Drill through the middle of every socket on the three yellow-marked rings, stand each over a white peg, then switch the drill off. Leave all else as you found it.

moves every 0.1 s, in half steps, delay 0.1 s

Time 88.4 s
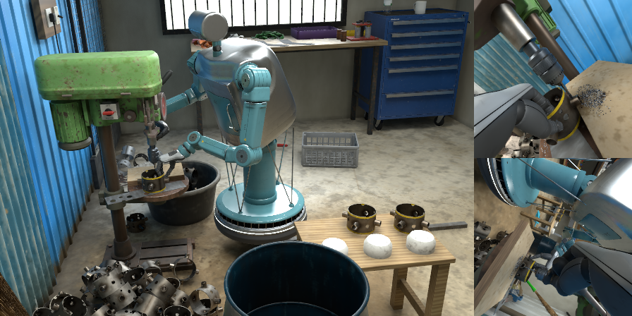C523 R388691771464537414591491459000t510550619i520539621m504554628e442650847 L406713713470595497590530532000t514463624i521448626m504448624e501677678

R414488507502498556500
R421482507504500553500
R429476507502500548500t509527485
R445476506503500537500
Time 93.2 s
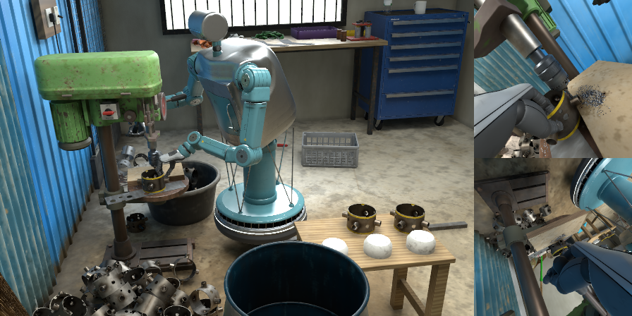C523 R356684772448504415573554458000t512552619i520540621m502553627e431654841 L406713713470595497590530532000t515463624i521448626m504448624e501677678

R500496506i497483489
hold
hold
R500496506
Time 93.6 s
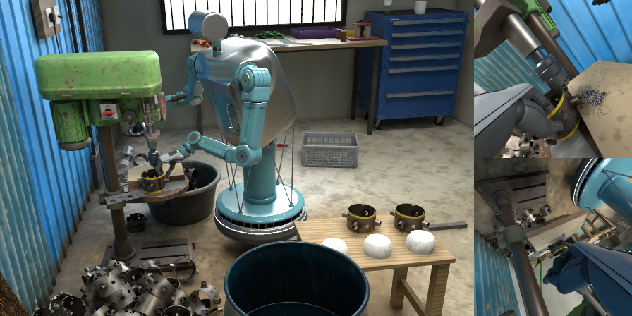C523 R356683772448504415573554458000t512552619i520540621m502553627e431654841 L406713713470595497590530532000t515463624i521448626m504448624e501677678

hold
hold
hold
hold
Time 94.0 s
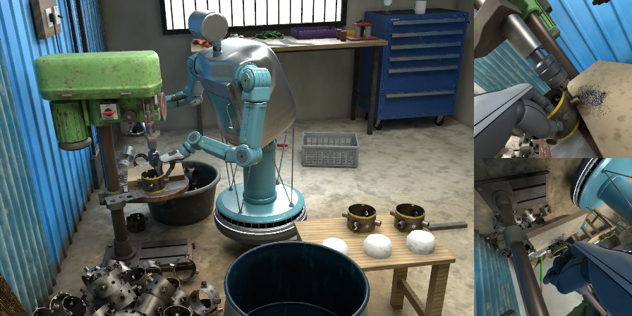C523 R356683772448504415573554458000t512552619i520539621m502553627e431654841 L406713713470595497590530532000t515463624i521448626m504448624e501677678

R525508505501498483500t508523486i498485491m503482490e510498505 Lt503488496m501505497
R552520505501498462500t507518490i498489494m503484491e520496511 Lt503485495i499509497
R587526505500498439500t506515493i499491495m503485492 Lt503484495m500506497
R614524505500498423500t506512495i499492496m501485492
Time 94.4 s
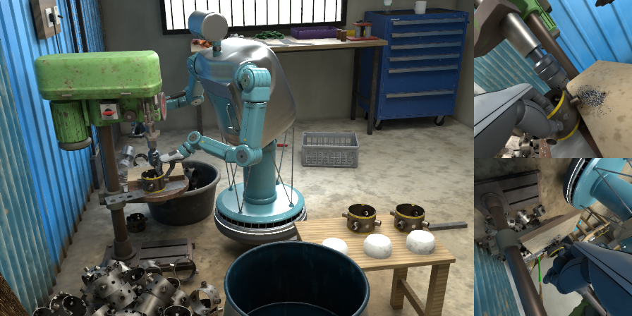C523 R359685772449508414577548458000t512552619i520540621m503554628e433654841 L406713713470595497590530532000t515463624i521448626m504448624e501677678

R633508506501498412500t506511496i499493496m498486492 Lt503484494
R641488503501498406500t506510496i499494497m495487493 L500502500500500500500t502488496i499507497m501504497
R639462504500498402500t506509497 Lt501496499i500503499m501501499
R631442504498496404500t506509497i499496498 L500500500t500501500i500499500m500499500
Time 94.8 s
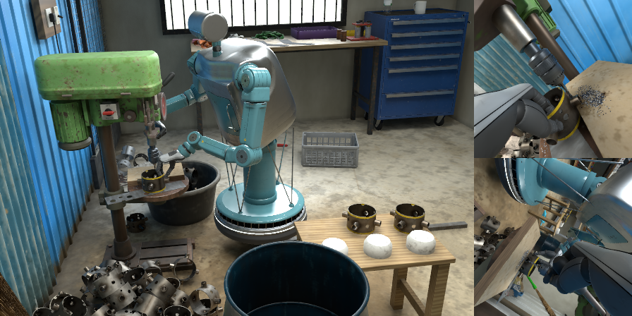C523 R388690772463536414590492458000t511550620i521541622m505555628e443649848 L406713713470595497590530532000t515463625i521449626m504448624e501677678

R606434504498496417500t506508497m502488494 Lt500501500i500498500m500499500
R578436504500496431500 L501498502498496501500t500502500i500498500m500498500
R551448503499496448500 L501490504487484506500t500502500i500497500m500498500e494502527
R532462503498496465500 L501482504478474511500t500505500i500493500m500494501
